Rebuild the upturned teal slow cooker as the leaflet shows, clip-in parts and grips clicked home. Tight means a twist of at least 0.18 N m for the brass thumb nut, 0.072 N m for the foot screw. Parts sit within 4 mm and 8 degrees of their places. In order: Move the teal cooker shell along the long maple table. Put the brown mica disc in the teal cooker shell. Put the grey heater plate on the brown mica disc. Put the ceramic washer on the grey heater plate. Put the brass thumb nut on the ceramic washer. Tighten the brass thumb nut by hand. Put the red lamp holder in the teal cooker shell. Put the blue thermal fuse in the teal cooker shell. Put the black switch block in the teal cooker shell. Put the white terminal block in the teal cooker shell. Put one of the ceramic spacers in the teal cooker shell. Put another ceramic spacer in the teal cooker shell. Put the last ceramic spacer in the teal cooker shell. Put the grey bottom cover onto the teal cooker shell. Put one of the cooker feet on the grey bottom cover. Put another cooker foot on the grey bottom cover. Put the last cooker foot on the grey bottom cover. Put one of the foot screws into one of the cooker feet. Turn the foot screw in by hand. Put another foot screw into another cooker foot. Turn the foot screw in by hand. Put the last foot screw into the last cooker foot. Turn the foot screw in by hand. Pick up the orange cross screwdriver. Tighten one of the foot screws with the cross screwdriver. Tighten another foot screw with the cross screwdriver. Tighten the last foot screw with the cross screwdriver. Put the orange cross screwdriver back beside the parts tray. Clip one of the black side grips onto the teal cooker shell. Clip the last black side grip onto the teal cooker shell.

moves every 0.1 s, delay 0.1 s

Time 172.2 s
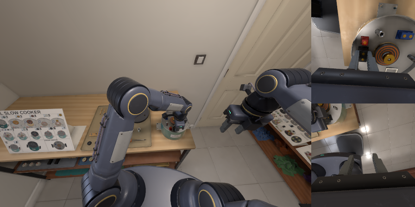C547 R576595303500600500599500490048e582539225 L535654338500600500498500600019e484548303

L499499499
L499498499
hold
hold
L499498500500500500510
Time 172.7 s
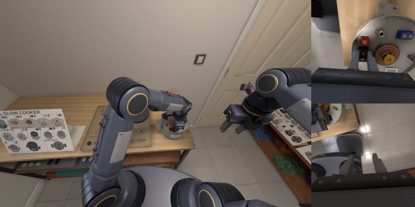C547 R576595303500600500599500490048e582539224 L535654337500600500498500600019e483548302

L499498500500500500506
hold
hold
hold
hold
